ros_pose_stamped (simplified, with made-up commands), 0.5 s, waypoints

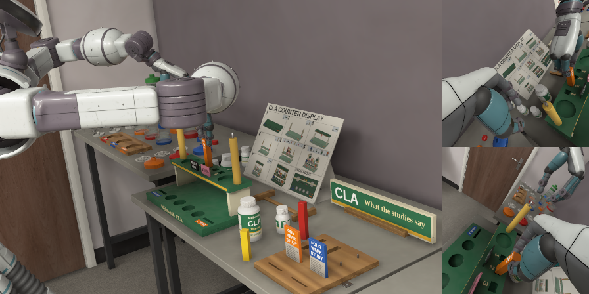R 666 108 228, 1 4 -100, -21 98 4, 3, tips 22 42 153, 25 76 154, 9 56 79. L 622 330 332, 0 0 -100, -97 25 0, 26, tips 22 -35 153, 34 -81 155, 9 -81 154. Base. Camera 269 -1640 744, 24 93 -29, 96 -28 -10
right_pose: {position: {x: 0.6658, y: 0.1085, z: 0.2281}, orientation: {x: -0.105, y: 0.994, z: 0.019, w: 0.006}}
right_gripper: {position: 0.0035}
right_thumb: {thumb_x: 0.0219, thumb_y: 0.0420, thumb_z: 0.1526}
right_index: {index_x: 0.0249, index_y: 0.0759, index_z: 0.1545}
right_middle: {middle_x: 0.0085, middle_y: 0.0558, middle_z: 0.0789}
left_pose: {position: {x: 0.6224, y: 0.3298, z: 0.3317}, orientation: {x: 0.611, y: -0.791, z: 0.001, w: 0.001}}
left_gripper: {position: 0.0263}
left_thumb: {thumb_x: 0.0219, thumb_y: -0.0345, thumb_z: 0.1529}
left_index: {index_x: 0.0336, index_y: -0.0813, index_z: 0.1547}
left_middle: {middle_x: 0.0090, middle_y: -0.0812, middle_z: 0.1541}
base: {forward: 0.0000, left: 0.0000, turn_left: 0.000}

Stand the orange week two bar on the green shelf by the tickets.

right_pose: {position: {x: 0.6654, y: 0.1093, z: 0.2204}, orientation: {x: -0.105, y: 0.994, z: 0.020, w: 0.006}}
right_gripper: {position: 0.0000}
right_thumb: {thumb_x: 0.0255, thumb_y: 0.0635, thumb_z: 0.1451}
right_index: {index_x: 0.0277, index_y: 0.0548, index_z: 0.1469}
right_middle: {middle_x: 0.0085, middle_y: 0.0550, middle_z: 0.0795}
left_pose: {position: {x: 0.6224, y: 0.3301, z: 0.3317}, orientation: {x: 0.611, y: -0.791, z: 0.001, w: 0.001}}
left_gripper: {position: 0.0261}
left_thumb: {thumb_x: 0.0218, thumb_y: -0.0347, thumb_z: 0.1529}
left_middle: {middle_x: 0.0093, middle_y: -0.0809, middle_z: 0.1537}
base: {forward: 0.0000, left: -0.0002, turn_left: 0.000}
